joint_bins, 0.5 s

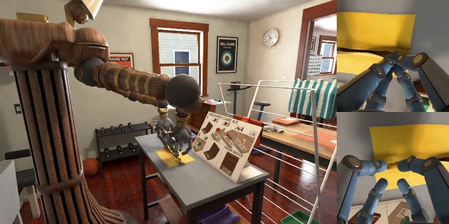R joints 67 83 -115 124 74 -63 19, 514 -253 69, 1 19 -98, 76 64 13, 36, tips 0 -29 179, 27 -1 179, -1 27 178, -27 -1 178. L joints 27 65 -100 110 65 -79 36, 528 -72 58, -1 -19 -98, -65 75 -13, 4, tips 0 13 180, 7 1 182, -2 -10 184, -13 -1 180. Torso joints 415. Base. Camera -6 -1088 539, 47 86 -22, 87 -49 -3

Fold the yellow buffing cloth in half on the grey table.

142 119 126 119 146 149 92 87 128 120 128 134 129 128 129 135 128 121 129 128 153 112 119 130 120 156 111 0 128 128 128 128 128 128 128 128 128 128 128 128 127 128 128 128
